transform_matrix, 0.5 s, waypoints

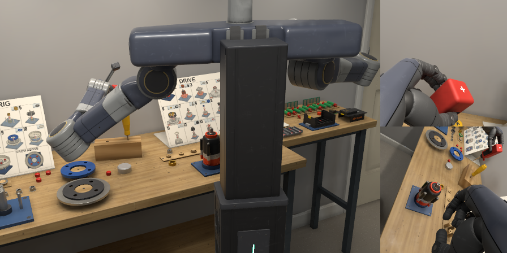R 477 -189 306, -1 -1 -100, -9 100 -1, 7, tips 18 31 106, 18 63 108, 6 44 74, -10 40 66, -21 39 59. L 586 377 279, 66 -47 -59, -70 -67 -25, 35, tips 15 -21 124, 24 -71 125, 7 -71 125, -11 -43 56, -22 -42 51. Base. Camera -1024 219 743, 93 -8 -36, -9 -100 -2
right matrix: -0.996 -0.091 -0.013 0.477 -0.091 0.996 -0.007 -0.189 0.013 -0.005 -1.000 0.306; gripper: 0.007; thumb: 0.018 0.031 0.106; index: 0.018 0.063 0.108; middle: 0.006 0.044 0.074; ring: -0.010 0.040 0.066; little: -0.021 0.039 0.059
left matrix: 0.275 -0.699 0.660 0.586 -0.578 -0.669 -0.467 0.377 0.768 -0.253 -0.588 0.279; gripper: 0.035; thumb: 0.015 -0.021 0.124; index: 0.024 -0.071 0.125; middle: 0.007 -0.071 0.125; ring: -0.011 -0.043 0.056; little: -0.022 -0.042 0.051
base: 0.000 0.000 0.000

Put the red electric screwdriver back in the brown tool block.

right matrix: -0.996 -0.091 -0.013 0.477 -0.091 0.996 -0.005 -0.190 0.014 -0.004 -1.000 0.305; thumb: 0.018 0.030 0.107; index: 0.018 0.062 0.108; middle: 0.006 0.043 0.074
left matrix: 0.286 -0.536 0.795 0.608 -0.301 -0.837 -0.456 0.410 0.910 -0.109 -0.400 0.278; gripper: 0.020; thumb: 0.021 -0.068 0.103; index: 0.021 -0.047 0.117; middle: 0.005 -0.049 0.115; ring: -0.010 -0.043 0.056
